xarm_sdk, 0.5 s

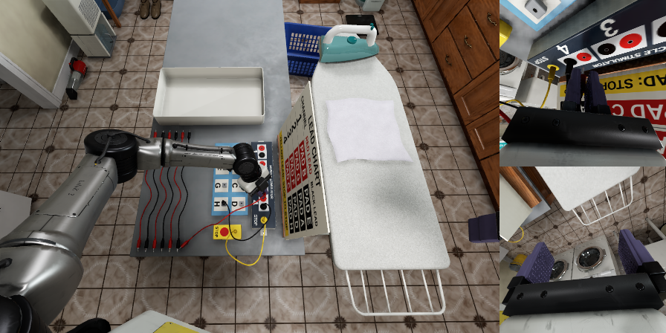R 355 -376 477, 0 0 -100, 0 -100 0, 94. L 414 38 94, -21 -41 -89, 89 -46 -1, 10. Head 17 69. Camera 213 16 850, 34 11 -93, 30 -96 0
right.set_servo_cartesian([355.0, -375.7, 476.9, 180.0, 0.0, 0.1])
right.set_gripper_position(850)
left.set_servo_cartesian([414.4, 38.0, 94.4, -179.7, 27.5, 63.0])
left.set_gripper_position(91)
head.move(17.2, 68.8)

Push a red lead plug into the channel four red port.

right.set_servo_cartesian([355.2, -375.5, 476.8, 180.0, 0.0, 0.1])
left.set_servo_cartesian([414.6, 37.5, 83.5, -179.8, 27.4, 62.9])
left.set_gripper_position(0)
head.move(17.3, 68.8)
